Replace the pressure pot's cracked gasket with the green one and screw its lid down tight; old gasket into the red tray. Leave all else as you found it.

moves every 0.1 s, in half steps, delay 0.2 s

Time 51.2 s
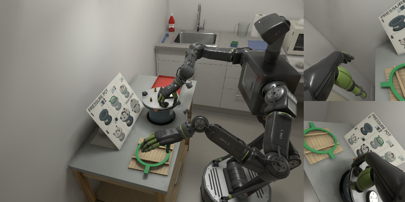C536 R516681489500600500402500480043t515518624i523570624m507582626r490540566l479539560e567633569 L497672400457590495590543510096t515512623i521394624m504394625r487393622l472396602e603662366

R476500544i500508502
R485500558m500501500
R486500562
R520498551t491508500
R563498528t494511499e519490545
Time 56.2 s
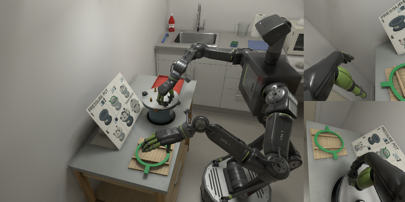C536 R513678493500600500413500451027t516526624i523566625m506570625r490541557l478541552e569635574 L497672400457590495590543510096t515512623i521394624m504394625r487393622l472396602e603663367

R521512453500504500500
R530554429500506500500r500502499
R533570422500506500500
R529576431500506500500e483534438
R523586451500506500500e491540453
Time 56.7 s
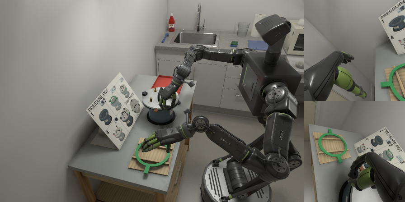C536 R517682482500600500411500454027t515527624i523566625m506571625r490543556l478542551e566635567 L497672400457590495590543510096t515512623i521394624m504394625r487393622l472396602e603663367

R516596470e494550462
R510604488498504502500e502560479
R506602499500506500500e505560485
R502580502e505546487
R503564504e507540493
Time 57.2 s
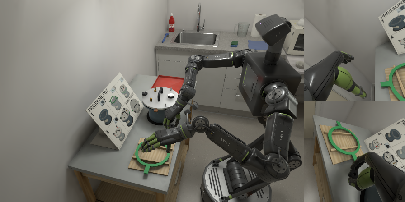C536 R520710472501600500409501459027t515527624i523566625m506571625r490543556l478542551e564651555 L497672400457590495590543510096t515512623i521394624m504394625r487393622l472396602e603663367

R502538502e505526495
R502518502498500502500e501510496
R503508504
hold
hold
